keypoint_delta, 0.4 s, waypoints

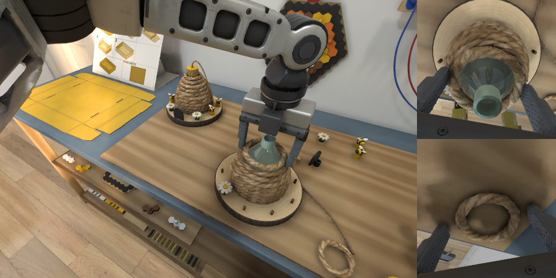R 406 396 40, 5 97 -26, 98 0 19, 100. L 118 287 283, 0 100 0, 87 0 -49, 91. Base. Head 10 42. Camera 420, 0 67 74, 100 0 0

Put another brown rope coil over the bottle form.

R500500500530500505471500494 L500500500508500495491500505 B500500500
